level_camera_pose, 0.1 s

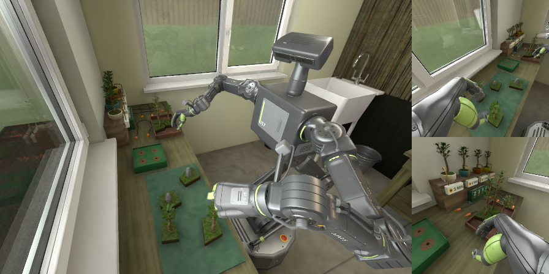R -158 590 936, -40 86 -31, -65 -2 76, 27, tips 15 26 125, 24 68 126, 6 68 125, -10 40 66, -21 39 59. L 73 414 309, 4 88 47, 99 3 -15, 27, tips 15 -26 124, 24 -67 125, 6 -68 125, -10 -40 66, -21 -39 60. Base. Camera 707, 2 58 82, 100 -3 0
R461647484460586469435498576027t500500500i500500500m500500500r500500500l500500500 L518604327504588547599503485027t500500500i500500500m500500500r500500500l500500500 B500500500

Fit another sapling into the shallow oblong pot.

R457648471465585461424498565026i500501500 Lt501500500i500499500r500500499
